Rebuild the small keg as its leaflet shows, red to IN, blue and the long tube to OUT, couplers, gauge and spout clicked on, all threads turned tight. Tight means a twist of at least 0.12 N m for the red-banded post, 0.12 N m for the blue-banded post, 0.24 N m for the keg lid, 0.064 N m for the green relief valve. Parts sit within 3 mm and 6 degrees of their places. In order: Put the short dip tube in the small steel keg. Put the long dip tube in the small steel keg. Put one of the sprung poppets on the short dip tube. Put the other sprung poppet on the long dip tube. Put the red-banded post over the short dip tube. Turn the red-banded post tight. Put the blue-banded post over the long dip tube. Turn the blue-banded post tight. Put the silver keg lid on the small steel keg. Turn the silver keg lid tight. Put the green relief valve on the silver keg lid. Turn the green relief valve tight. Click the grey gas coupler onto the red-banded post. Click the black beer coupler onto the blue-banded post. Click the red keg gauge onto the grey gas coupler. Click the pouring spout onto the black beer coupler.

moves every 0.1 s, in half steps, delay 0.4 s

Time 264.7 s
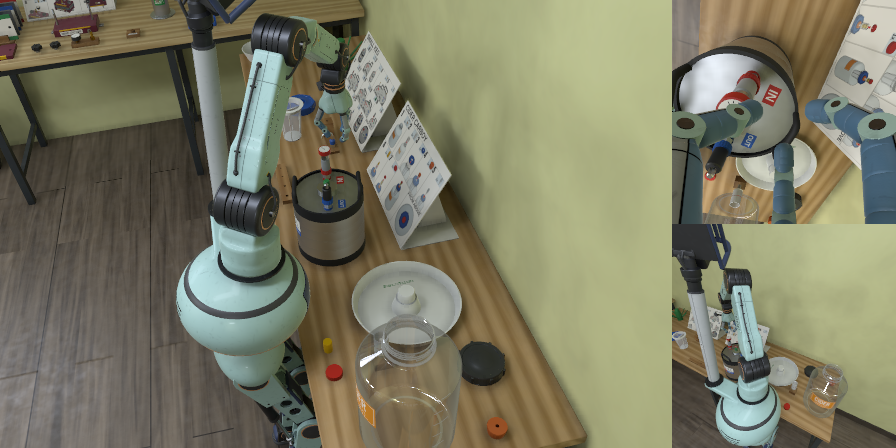C542 R491782656499600500599501488037t500474646i523513646m476514646e464672589

R530580521502534499500t500498501i502501501m498501501
R515558511501524497500t500495502
R504542505501516497500m490506505
R501526502
R500514500i502501501
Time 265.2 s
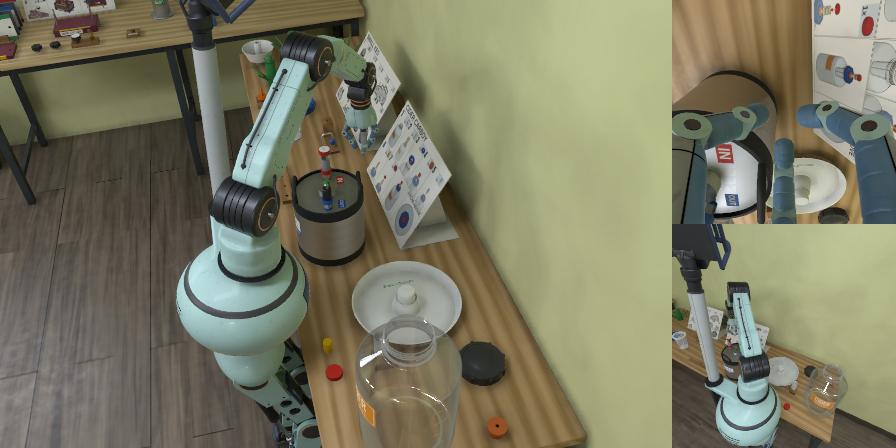C542 R504805666499600499589501455013t500483643i511507641m487507642e475691603

R500506500
hold
hold
hold
hold
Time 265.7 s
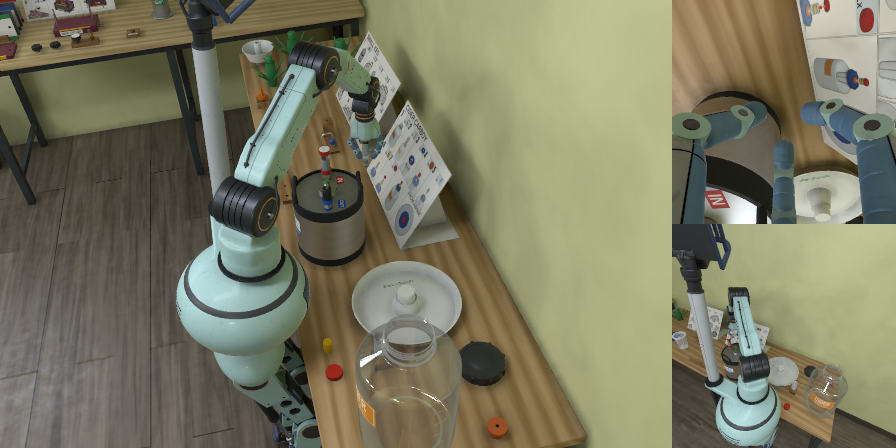C542 R506813667500600500584500446033t500475646i521512646m478513646e476695605

B499503500
B498507500
B497511500
B496515500
B495518500
B494522500
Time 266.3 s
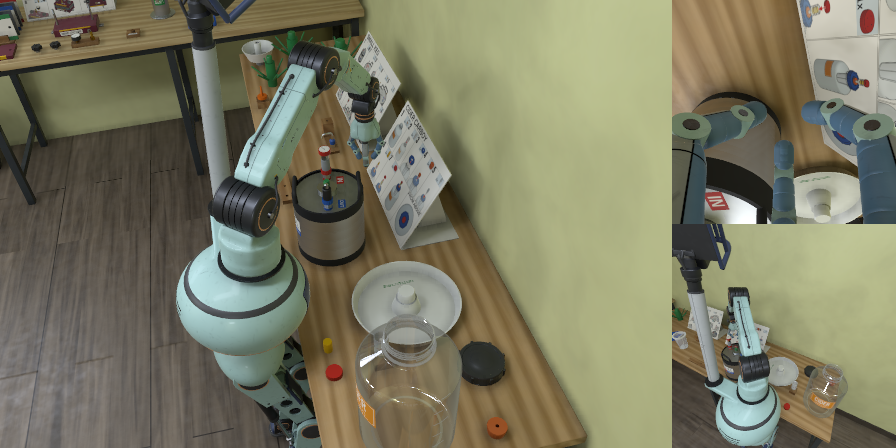C542 R505813668500600500584500446034t500475646i522512647m478513646e475695607

B494525500
B493527500
B492530500
B491532499
B491534499
